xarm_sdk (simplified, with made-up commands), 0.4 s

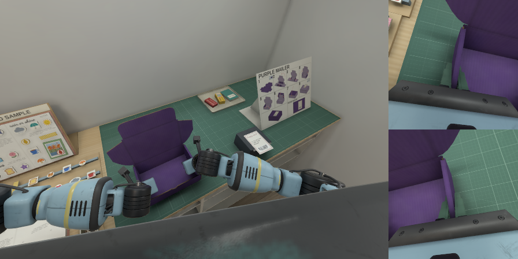R 452 -55 37, 55 18 -81, 33 -95 1, 9. L 378 157 30, 55 19 -81, 32 -95 -1, 9. Base. Camera 104 -12 631, 66 -10 -74, -16 -99 0
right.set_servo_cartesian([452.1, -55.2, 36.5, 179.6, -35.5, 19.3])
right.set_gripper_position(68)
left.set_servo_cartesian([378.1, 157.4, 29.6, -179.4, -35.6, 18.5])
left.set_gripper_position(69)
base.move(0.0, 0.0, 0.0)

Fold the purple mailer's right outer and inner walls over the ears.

right.set_servo_cartesian([452.5, -55.2, 23.5, 180.4, -35.3, 18.8])
right.set_gripper_position(61)
left.set_servo_cartesian([378.1, 158.6, 18.5, -180.9, -36.2, 19.2])
left.set_gripper_position(61)
base.move(0.0, -0.1, 0.0)
